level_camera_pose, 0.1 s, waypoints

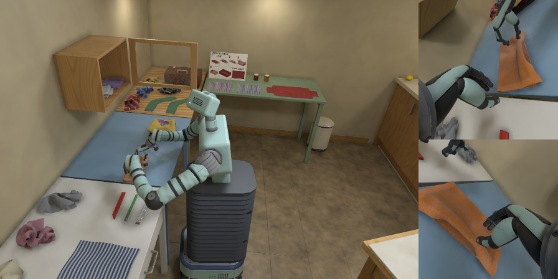R -389 1167 1568, -7 100 -5, -99 -7 -9, 25, tips 13 20 105, 17 58 105, 3 58 105. L -423 1135 1374, -7 99 8, 59 10 -80, 23, tips 13 -21 104, 17 -57 105, 4 -57 105. Base. Camera 1227, 3 54 84, 100 -5 0
R403792642493600495401493491025t500500500i500500500m500500500 L394784593493599508559510420023t500500500i500500500m500500500 B500500500

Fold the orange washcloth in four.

R403792641493600496401493492031t500497500i500503500m500503500 L395784594494599508560510420024t500501500
